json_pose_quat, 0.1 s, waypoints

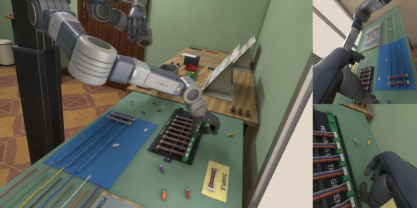R 626 -176 41, 1 0 -100, 83 56 1, 7, tips 18 31 106, 18 63 107, 6 43 74, -10 40 66, -22 39 60. L 289 26 318, 5 -25 -97, -18 95 -26, 96, tips 15 12 123, 21 -106 124, 4 -106 125, -13 -107 122, -28 -104 102. Base. Camera 494 -889 490, -7 90 -44, 98 13 12
{"right": {"position": [0.626, -0.176, 0.041], "rotation": [0.004, 0.470, 0.883, 0.004], "gripper": 0.007, "thumb": [0.018, 0.031, 0.106], "index": [0.018, 0.063, 0.107], "middle": [0.006, 0.043, 0.074], "ring": [-0.010, 0.040, 0.066], "little": [-0.022, 0.039, 0.060]}, "left": {"position": [0.289, 0.026, 0.318], "rotation": [0.011, -0.092, 0.987, -0.129], "gripper": 0.096, "thumb": [0.015, 0.012, 0.123], "index": [0.021, -0.106, 0.124], "middle": [0.004, -0.106, 0.125], "ring": [-0.013, -0.107, 0.122], "little": [-0.028, -0.104, 0.102]}, "base": [0.000, 0.000, 0.000]}

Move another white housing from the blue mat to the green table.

{"right": {"position": [0.620, -0.182, 0.040], "rotation": [0.002, 0.354, 0.935, 0.005], "gripper": 0.006, "thumb": [0.018, 0.032, 0.106], "index": [0.017, 0.062, 0.107], "ring": [-0.010, 0.041, 0.066], "little": [-0.021, 0.039, 0.059]}, "left": {"rotation": [0.008, -0.090, 0.987, -0.131]}, "base": [0.000, 0.000, 0.001]}
